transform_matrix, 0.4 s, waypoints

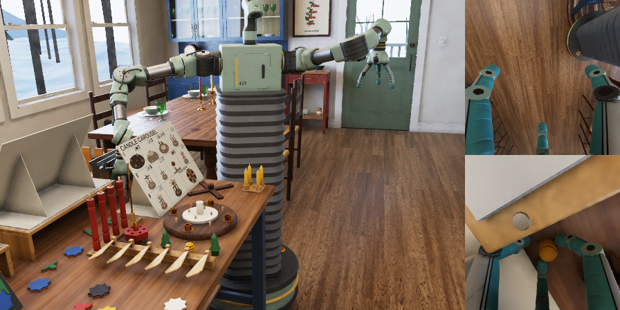R 392 -543 20, 15 -6 -99, -98 -16 -14, 47, tips 0 -32 147, 28 16 147, -27 15 147. L 171 587 387, 2 0 -100, 0 -100 0, 142, tips 0 82 147, 71 -41 147, -71 -41 147. Base. Camera 2014 -241 672, -95 8 -30, 10 99 -3
right matrix: 0.146 -0.977 0.155 0.392 -0.986 -0.156 -0.057 -0.543 0.080 -0.144 -0.986 0.020; gripper: 0.047; thumb: 0.000 -0.032 0.147; index: 0.028 0.016 0.147; middle: -0.027 0.015 0.147
left matrix: 1.000 -0.003 0.018 0.171 -0.003 -1.000 0.003 0.587 0.018 -0.003 -1.000 0.387; gripper: 0.142; thumb: 0.000 0.082 0.147; index: 0.071 -0.041 0.147; middle: -0.071 -0.041 0.147
base: 0.000 0.000 0.000

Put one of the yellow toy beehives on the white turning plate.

right matrix: 0.157 -0.985 0.072 0.388 -0.986 -0.161 -0.046 -0.549 0.056 -0.064 -0.996 0.025; gripper: 0.031; thumb: 0.000 -0.023 0.147; index: 0.019 0.011 0.147; middle: -0.019 0.011 0.147
left matrix: 1.000 -0.003 0.019 0.171 -0.003 -1.000 0.002 0.587 0.019 -0.003 -1.000 0.387
